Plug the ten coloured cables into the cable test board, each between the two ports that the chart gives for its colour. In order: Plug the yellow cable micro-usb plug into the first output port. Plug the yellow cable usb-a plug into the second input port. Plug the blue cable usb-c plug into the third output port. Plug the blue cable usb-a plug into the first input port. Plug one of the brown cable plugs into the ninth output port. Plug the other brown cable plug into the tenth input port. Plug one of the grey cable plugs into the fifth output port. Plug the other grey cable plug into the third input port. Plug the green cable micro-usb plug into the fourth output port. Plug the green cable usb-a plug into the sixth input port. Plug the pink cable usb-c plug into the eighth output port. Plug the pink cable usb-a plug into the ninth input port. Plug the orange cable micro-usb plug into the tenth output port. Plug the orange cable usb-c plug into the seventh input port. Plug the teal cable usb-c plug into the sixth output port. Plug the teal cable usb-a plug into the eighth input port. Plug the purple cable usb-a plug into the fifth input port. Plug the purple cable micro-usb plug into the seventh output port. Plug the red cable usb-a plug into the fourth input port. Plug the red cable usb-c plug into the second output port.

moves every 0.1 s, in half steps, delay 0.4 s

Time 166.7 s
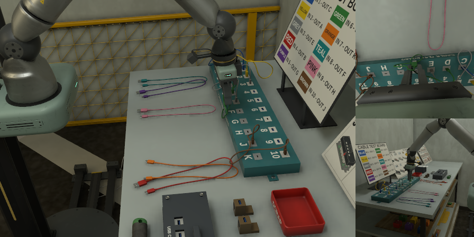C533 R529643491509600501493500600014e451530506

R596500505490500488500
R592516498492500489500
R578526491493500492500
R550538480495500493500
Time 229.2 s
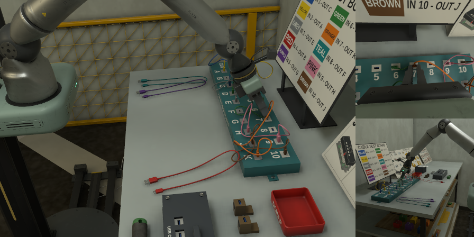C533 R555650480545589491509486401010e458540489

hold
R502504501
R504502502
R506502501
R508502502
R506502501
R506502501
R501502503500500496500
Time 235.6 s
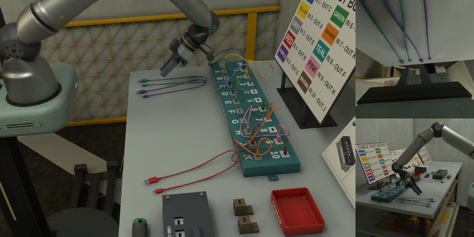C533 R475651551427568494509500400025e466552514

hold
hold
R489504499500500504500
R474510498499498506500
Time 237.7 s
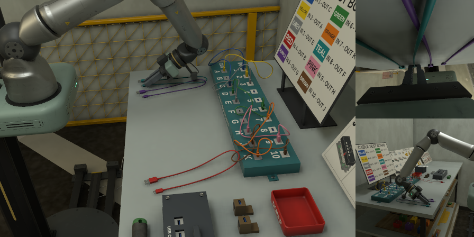C533 R461661553418557491511500401010e469558516

R508460493500500496500
R519444485501500489500
R536432473501500480500
R548426461500498473500
R559426453501498467500
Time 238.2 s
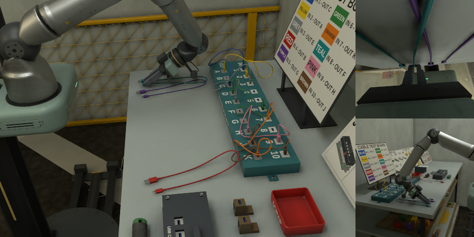C533 R462656552419558491511500401010e467554515

R565430449501498462500
R575446443500498455500
R584466439501496449500e446444469
R594486430500496440500
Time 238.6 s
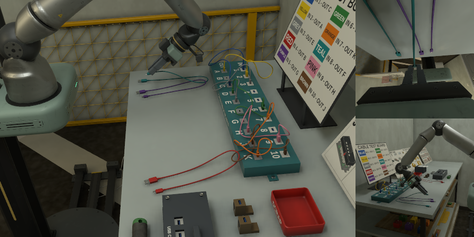C533 R470643546430571491512499401010e457538510

R602498423501496434500
R608502421500496431500
R609502422500496431500
R607504423500496436500
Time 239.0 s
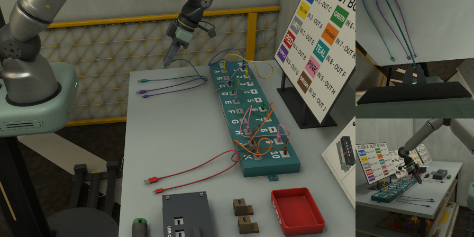C533 R490633531465593491512495401010e445525503

R599508426500498440500
R589518432499498453500
R578528440500498464500
R565540449501498476500
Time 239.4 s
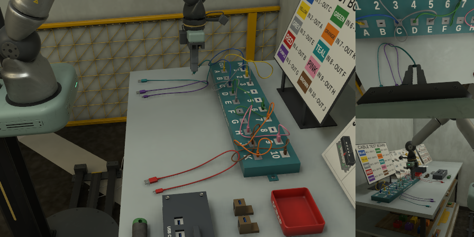C533 R514633514514599491511489401010e437519499

R551546456499500484500
R534548468500500491500
R516548477500500496500
R507536477
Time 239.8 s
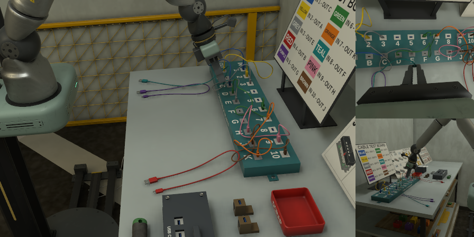C533 R529637502540591492510487401010e442522498

R504524482
R504516487
R502514492
hold
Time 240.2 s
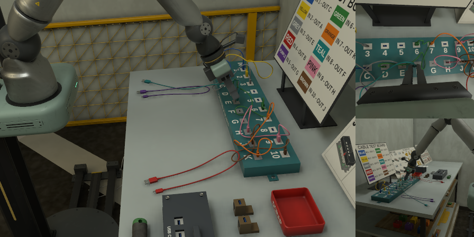C533 R535647495545589491509486401010e449528498

R500506500
R500506500500500500500
hold
hold
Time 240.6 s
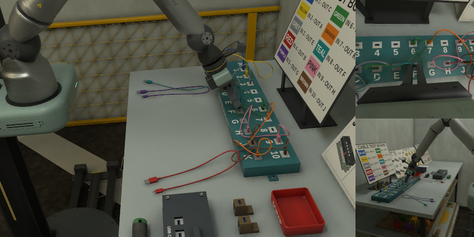C533 R536650492545589492509486401010e450530497

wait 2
R503504499
R504502500
R507502499
R507502499
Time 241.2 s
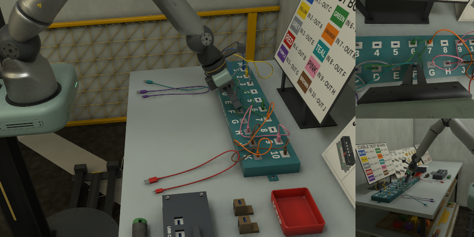C533 R536650492546588492509486401010e450530497

R506502501
hold
R503502504500500496500
R499502506502500492500
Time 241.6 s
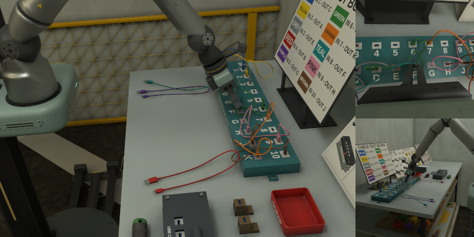C533 R537650492545589492509486401010e451530497

R498504508503498488500
R496504509509498487500
R496506507513498482500
R496506505516498481500
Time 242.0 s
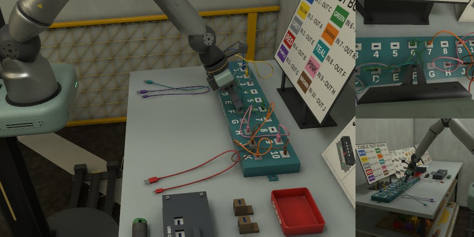C533 R537650492547588491508486401010e451530499

R497508501517500488500e503504484
R498510499515500496500e504504460
R500512500510500503500e503506462
R500516500
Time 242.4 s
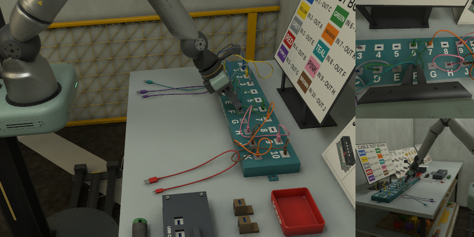C533 R537651493558582497508491401010e450530502

R502520501499500506500
R502522501
R503520499
R502516501500500504500
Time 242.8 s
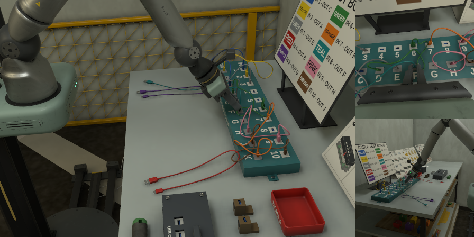C533 R537651492561579505508500400010e450530496

hold
hold
hold
R501512498499500502500
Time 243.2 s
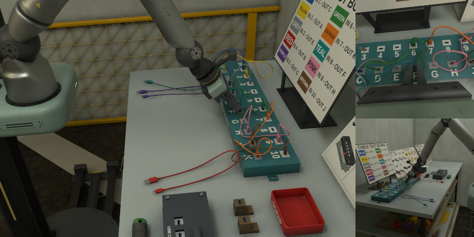C533 R537652492559580504508500400010e451531496

R500506500500500500500
R500502500501500498500
R500498500
R502496501
